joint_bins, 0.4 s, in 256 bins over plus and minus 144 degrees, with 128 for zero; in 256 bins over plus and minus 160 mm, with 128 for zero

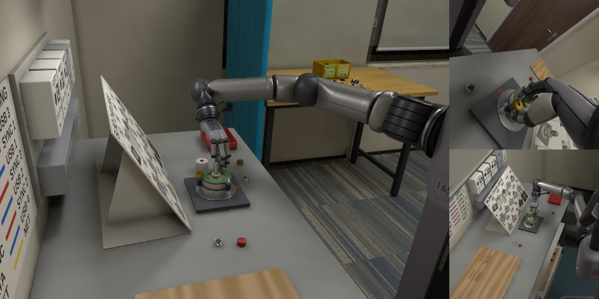R joints 110 87 66 60 -44 -99 -104, 370 -480 76, 3 13 -99, 19 97 13, 26, tips 12 20 104, 20 58 105, 5 59 105, -8 34 55. Torso joints 658. Base. Camera 872 263 546, -51 -74 -43, -83 56 4

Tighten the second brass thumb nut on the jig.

128 128 128 127 129 128 127 75 128 130 128 128 128 128 128 126 128 128 128 128 128 128 128 128
